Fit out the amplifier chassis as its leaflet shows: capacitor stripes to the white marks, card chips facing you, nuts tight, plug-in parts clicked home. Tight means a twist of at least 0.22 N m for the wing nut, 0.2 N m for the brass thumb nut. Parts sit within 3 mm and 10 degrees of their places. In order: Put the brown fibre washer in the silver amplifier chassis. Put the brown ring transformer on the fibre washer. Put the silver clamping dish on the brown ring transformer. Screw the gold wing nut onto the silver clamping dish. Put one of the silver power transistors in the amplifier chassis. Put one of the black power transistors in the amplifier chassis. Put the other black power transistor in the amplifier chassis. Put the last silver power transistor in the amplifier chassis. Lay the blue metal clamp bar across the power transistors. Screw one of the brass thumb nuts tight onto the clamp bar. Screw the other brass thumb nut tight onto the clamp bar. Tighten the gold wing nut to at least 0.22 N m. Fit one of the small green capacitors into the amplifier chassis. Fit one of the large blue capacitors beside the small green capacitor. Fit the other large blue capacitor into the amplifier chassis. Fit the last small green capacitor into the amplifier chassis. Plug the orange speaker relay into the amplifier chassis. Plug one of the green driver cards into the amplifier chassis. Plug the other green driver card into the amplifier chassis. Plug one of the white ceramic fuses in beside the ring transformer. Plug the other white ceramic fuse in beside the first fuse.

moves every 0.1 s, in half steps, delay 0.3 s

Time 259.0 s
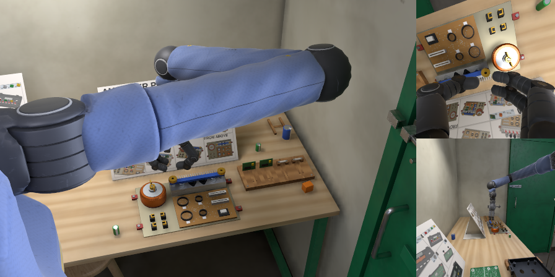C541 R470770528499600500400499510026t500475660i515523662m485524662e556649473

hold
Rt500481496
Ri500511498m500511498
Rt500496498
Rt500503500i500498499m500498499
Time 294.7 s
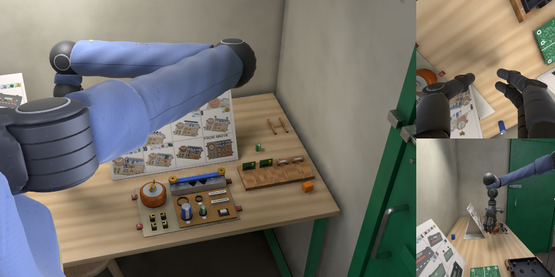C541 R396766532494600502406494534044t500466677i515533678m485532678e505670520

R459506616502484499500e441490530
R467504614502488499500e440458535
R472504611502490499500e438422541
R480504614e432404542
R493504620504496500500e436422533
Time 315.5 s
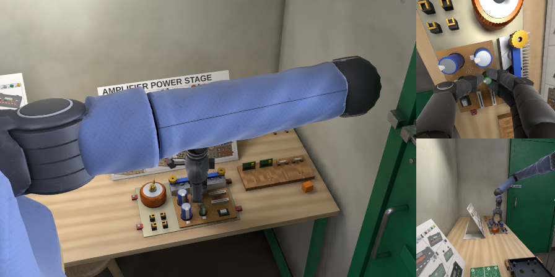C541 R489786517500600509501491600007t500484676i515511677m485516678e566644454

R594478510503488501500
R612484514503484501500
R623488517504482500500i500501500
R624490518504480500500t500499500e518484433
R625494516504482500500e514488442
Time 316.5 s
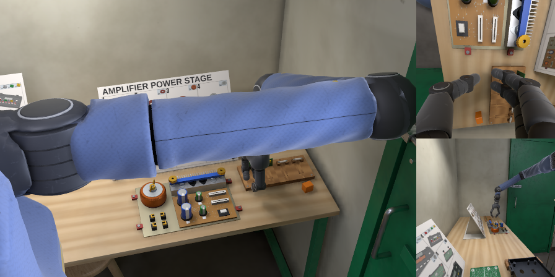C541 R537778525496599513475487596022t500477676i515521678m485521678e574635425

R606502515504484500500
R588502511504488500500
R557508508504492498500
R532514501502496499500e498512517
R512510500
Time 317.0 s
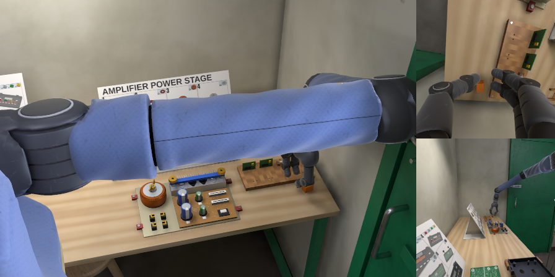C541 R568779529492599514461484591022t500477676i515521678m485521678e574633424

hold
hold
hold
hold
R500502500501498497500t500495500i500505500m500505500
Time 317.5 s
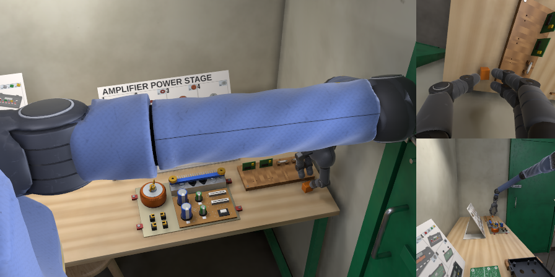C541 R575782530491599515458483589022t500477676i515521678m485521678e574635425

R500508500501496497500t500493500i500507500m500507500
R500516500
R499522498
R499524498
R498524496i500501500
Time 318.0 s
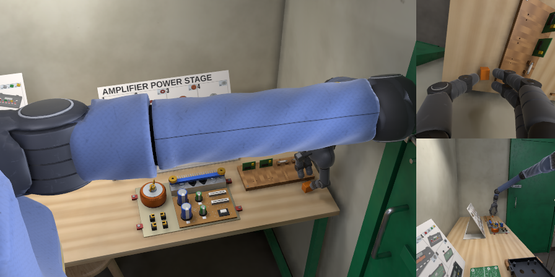C541 R575783531492599515457483589032t500472676i515526678m485526678e574635427

R498518496
R498510496
R499502498
hold
hold
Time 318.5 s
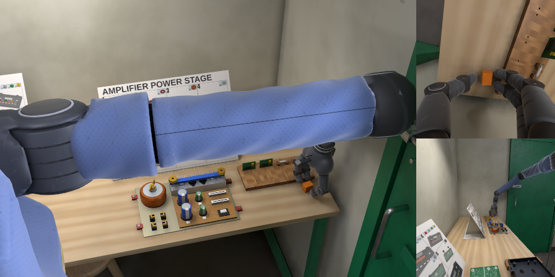C541 R575790531492599515457483589036t500470676i515528678m485528678e573636430

hold
Rt500503500i500496500m500497500
R499498498500502500500t500511500i500488500m500489500
Rt500511500i500488500
Rt500511500i500489500m500489500
Rt500503499i500497499m500498499
Rt500509496i500493497m500494497
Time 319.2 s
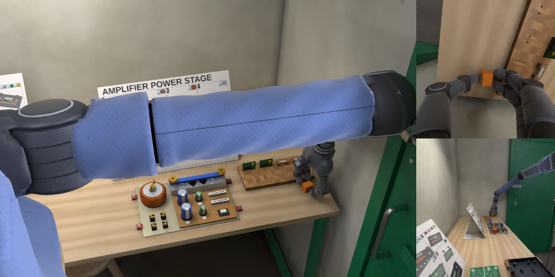C541 R575790531493599515457483589023t500476676i515522678m485523678e573636431

Rt500515492i500488494m500489495
R496494497t500516493
R493482495t500517493i500487495m500487496
R484472493
R461470483500502500500
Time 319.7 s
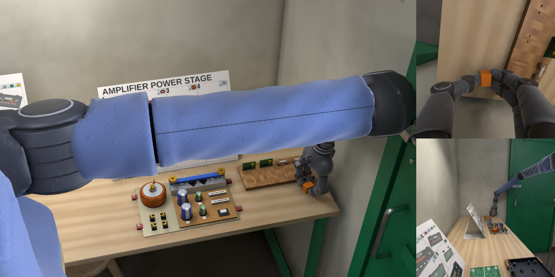C541 R575791531493599515457483589017t500480676i515518678m485519677e573636430

R434474475499504498500
R410478465497508499500e505496479
R395482458497510499500e503502480
R385484453497510499500e500502488
R383484453496510500500e502502495
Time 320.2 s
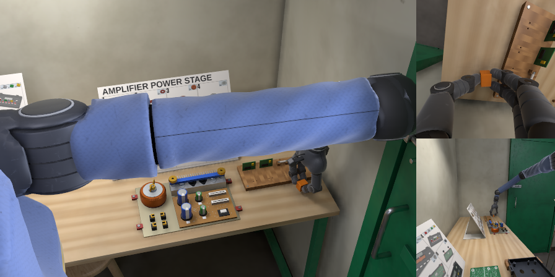C541 R566785527494599515459484590017t500480676i515518678m485519678e574634424

R380486452496510500500
R381488454496510500500
R383492453496508500500
R387492457496508500500
R401494461496508500500e496514525
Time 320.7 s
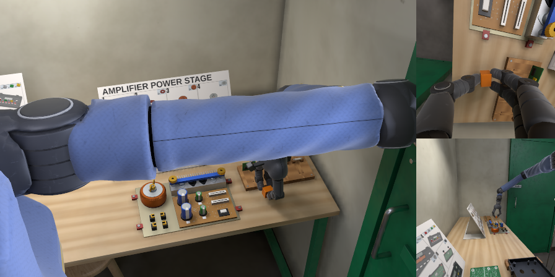C541 R536781515496599513468487594016t500480676i515518678m485519678e575634422

R418498467498508501500e496514523
R447506479
R472514486498502501500
R489512492
hold
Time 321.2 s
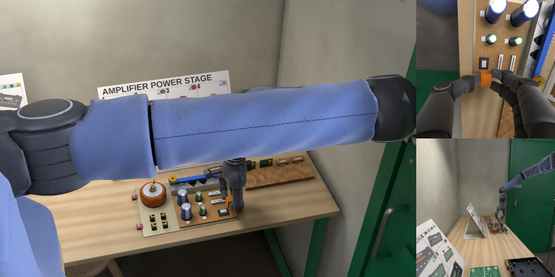C541 R511781506498599511475489596016t500480676i515518678m485519678e574636428

hold
R496496497
hold
hold
R499500498502506499500t500522491i500483494m500483494
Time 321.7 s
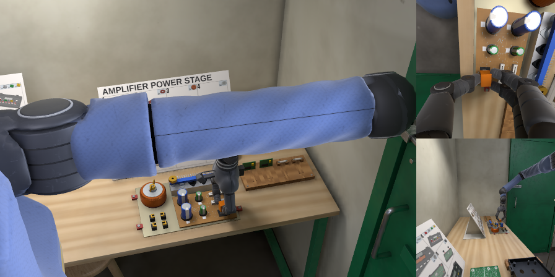C541 R509783504497599510475490596016t500480676i515518678m485519678e573636430

R497506499504510500500t500523490i500482493m500482493
R497510499504508500500
R499514498t500523489
R498516496
R498516496
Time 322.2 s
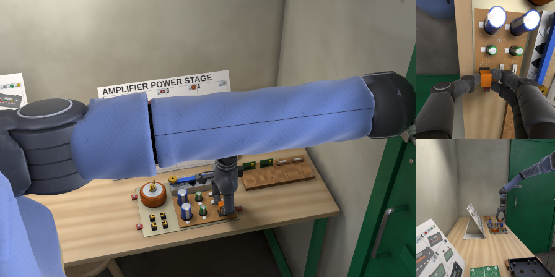C541 R508784505498599511480488597016t500480676i515518678m485519677e573637430

R498516496
R499516498
hold
hold
R496504497
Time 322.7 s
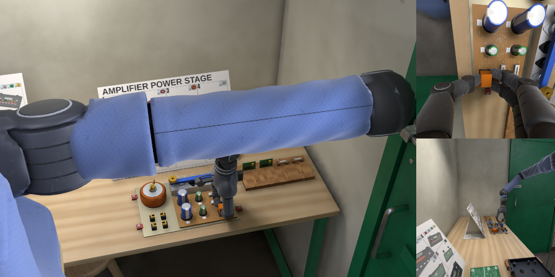C541 R508788505498599512480488597016t500481675i515518677m485519677e573637432

R496500497
R496496497
R496492497
hold
hold
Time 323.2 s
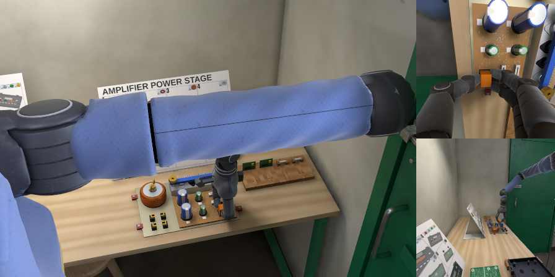C541 R508787505498599512480488597016t500480675i515518677m485519677e573637432

Rt500518493i500486495m500486495
R496494497500502500500t500506498i500495499m500495499
Rt500499500i500501500m500501500
R496492497t500498500i500502500m500502500
R498482496t500497500i500503500m500503500
R500468500500498500500i500503499m500503499
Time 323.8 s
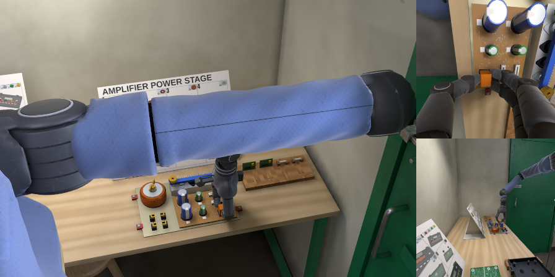C541 R508787505498599512481488597018t500479676i515519678m485520678e573637432

R505450509
R509440525499498498500t500499500i500503500m500502500
R524448555497498499500t500498500i500503501
R537462584496498500500t500498500m500502501
R545478603496498500500
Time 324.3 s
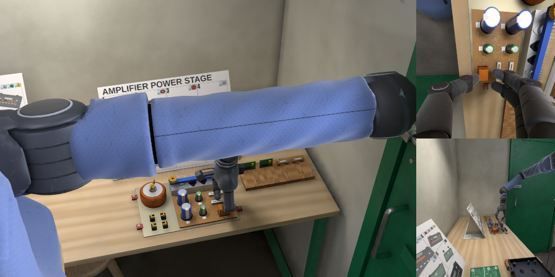C541 R510777508498599512480488597026t500475676i515523677m485524677e574635428

R548488608495496498500t500499500i500501500
R547496606
R544498601497498499500
R540502585499498498500
R531504570499498498500
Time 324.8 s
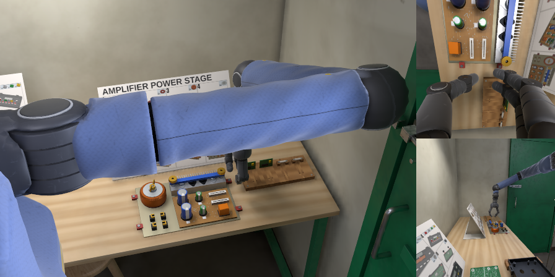C541 R521773533497600508477492597029t500474676i515525678m485525678e571638441

R520512544499498498500
R511516524
R505510509
hold
R498496496
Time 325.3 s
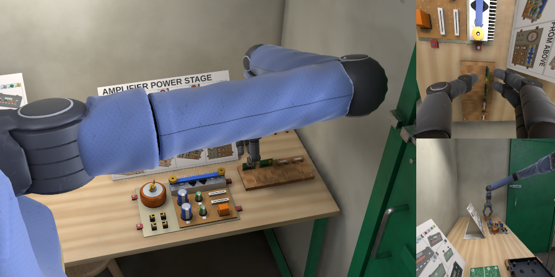C541 R528776549497600506476494597029t500473676i515525678m485525678e567642453

hold
R499498498t500503500i500496500m500496500
R500504500t500504500i500495500m500495500
R500510500501500497500t500504500
R500514500t500501500i500499500m500499500
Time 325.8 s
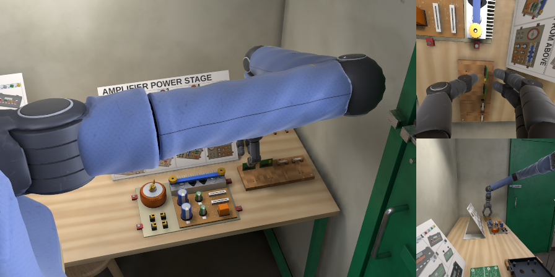C541 R529777550498600506476493597028t500474676i515525678m485525678e566642453

R499518498t500504499i500496499m500497499
R498520496t500501500i500499500m500499500
R498520496t500505499i500496499m500496499
R499514498t500500501i500500501m500500501
R499510498t500502500i500498500m500498500
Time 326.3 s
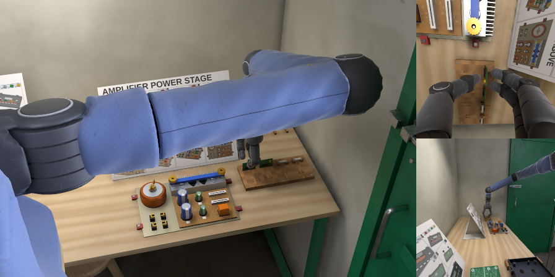C541 R529782550499600506476494597018t500479676i515519678m485520677e566643455

Rt500498501i500501501m500501501
Ri500501500
Rm500501500
hold
Rt500504500i500496500m500495500
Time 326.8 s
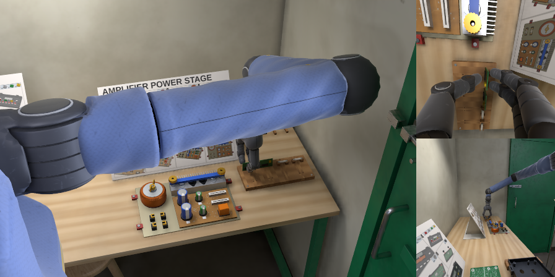C541 R529785550499600506476493597018t500479677i515519678m485519678e565644456

Rt500505500i500495500
R499496498500502500500t500505500i500495500m500495500
Rt500505500i500495500m500495500
Rt500505500i500495500m500495500
Rt500505500i500495500m500495500
Rt500505500i500495500m500494500
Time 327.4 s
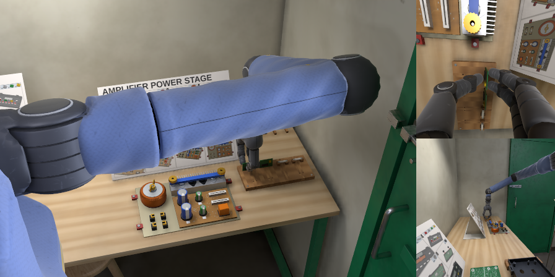C541 R529785550499600506476493597007t500485677i515514678m485514678e565644456

Rt500503499i500498499m500497499
Rt500509495i500493496m500493496
R498488496t500515492i500489494m500489494
R498478496500498500500t500516492i500488495m500488494
R499468498i500488495m500487494
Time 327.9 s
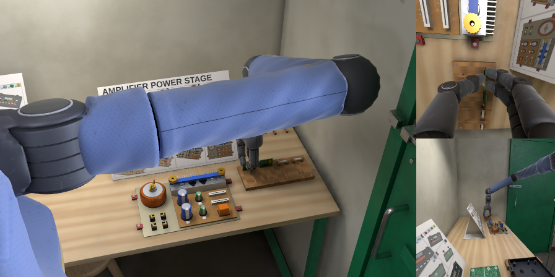C541 R529785550499600506476493597000t500489677i515510678m485509678e565644456

R494466494
R483468473m500488495
R468472449
R451474424
R442478406
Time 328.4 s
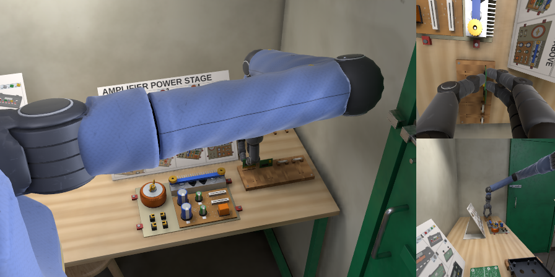C541 R528778548499600506476493597000t500490676i515509677m485509677e567642452

R435488399e514490451
R435496399
R440506412
R448512430
R462520455
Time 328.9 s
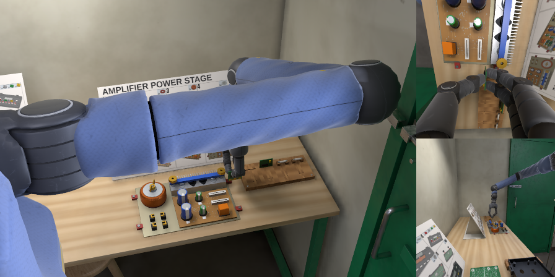C541 R513775525499600507476493597000t500490676i515509677m485509677e571639441

R478520476
R490512490
R495502496
hold
hold
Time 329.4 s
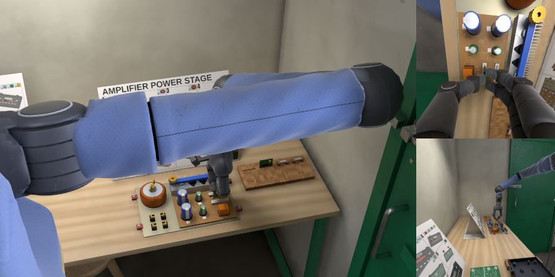C541 R505779515499600506476494597000t500490676i515509677m485509677e571639440

R501502497501498502500t500520490i500485493m500484493
R501506497t500521489i500484493m500483492
R501508497
R499508498
R499508498
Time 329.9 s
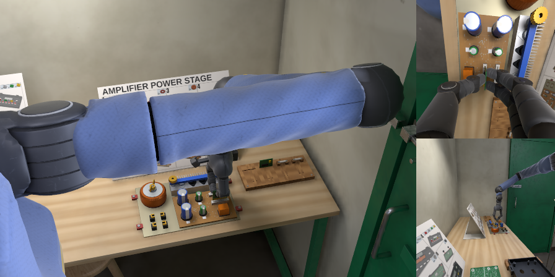C541 R505780515498600506475493597000t500490676i515509677m485509677e571639440

R499508498
hold
hold
hold
R498506496
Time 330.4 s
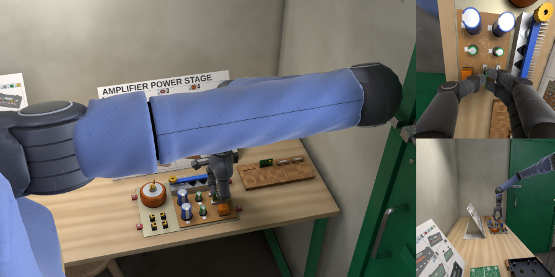C541 R505782515498600507475493597000t500491676i515509677m485509677e571639441

R498510496
R500514496
R500516496
hold
hold
R498500496
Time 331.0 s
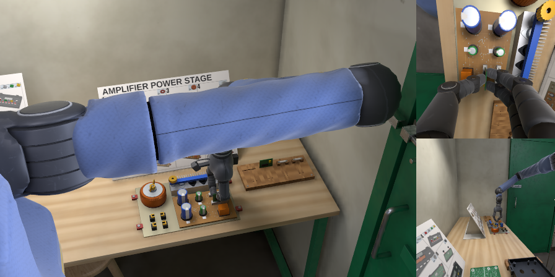C541 R505784515498600507475493597000t500491675i515509677m485509677e570639442

R498494496
R498494496
R498494496i500483492
hold
hold
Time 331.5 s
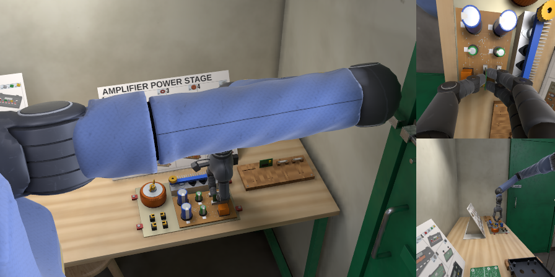C541 R505784515497600507475493597000t500491675i515509677m485509677e570639442

Rt500511495i500491496m500491496
R498494496500502500500t500500499i500499500m500499500
Rt500499500i500501500m500501500
R499492498t500499500i500502500m500501500
R499482498500498500500
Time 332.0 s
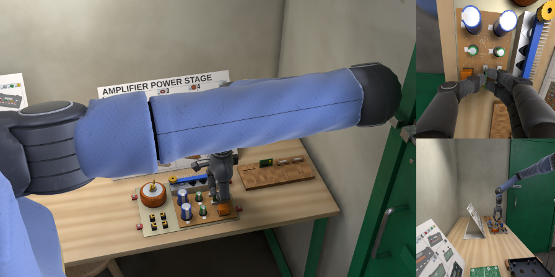C541 R505783515498600507476493597000t500489676i515510678m485510678e570639441

R501468502
R514456513t500501499
R531452531m500501500
R555462554t500499500
R573476574t500498501i500501500m500502500
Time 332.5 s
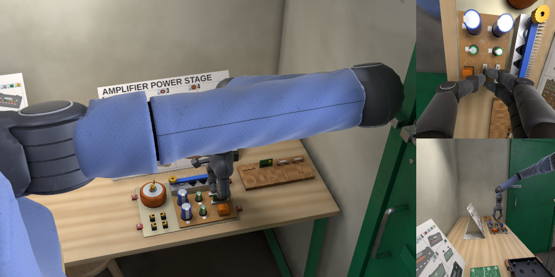C541 R506778516497600507475493597000t500488676i515511678m485510678e571638439

R583488585t500498501
R585494588
R584498586
R581500581
R570502569
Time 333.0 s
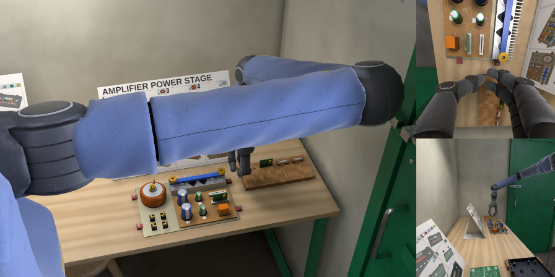C541 R525773535497600506475493597003t500487676i515512678m485512678e570638442

R559504557502502499500t500499500
R536512537
R520518521
R506512506
R502502499501500497500
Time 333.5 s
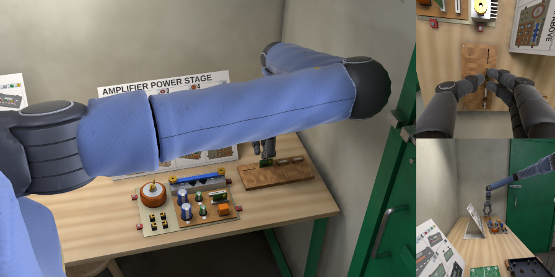C541 R542775552496600506476493597004t500486676i515512678m485512678e567642450

R500496496
hold
R498498496t500495500i500505500m500505500
R499506498t500493500i500507500m500507500
R499516498
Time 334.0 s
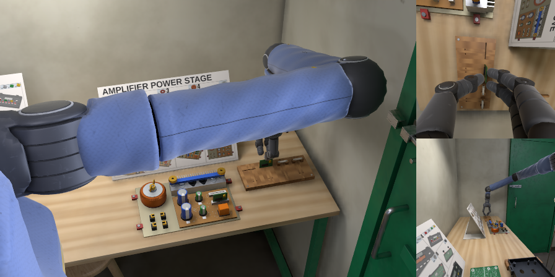C541 R543777553497600506475493597004t500486676i515512678m485512678e567642452

R501518497502500499500
R499516498
R498514496
R498516496
R498512496
